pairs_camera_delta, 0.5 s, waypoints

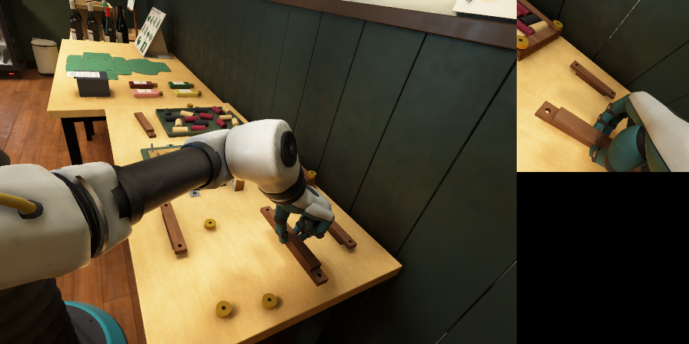R 63 114 506, -15 83 53, 88 -14 46, 18, tips 15 29 124, 24 62 125, 6 62 125, -10 40 60, -21 40 54. Base. Camera 430, 15 -83 -53

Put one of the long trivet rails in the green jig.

position x=-51 y=+44 z=-84 rotation rx=-4.7 ry=+26.9 rz=+17.1 grip=-15 thumb thumb_x=+1 thumb_y=+11 thumb_z=-3 index index_x=-1 index_y=-6 index_z=-2 middle middle_x=+0 middle_y=-5 middle_z=-2 ring ring_x=+0 ring_y=+2 ring_z=-3 little little_x=+0 little_y=+1 little_z=-3 | base forward=+0 left=+0 turn_left=+0.0
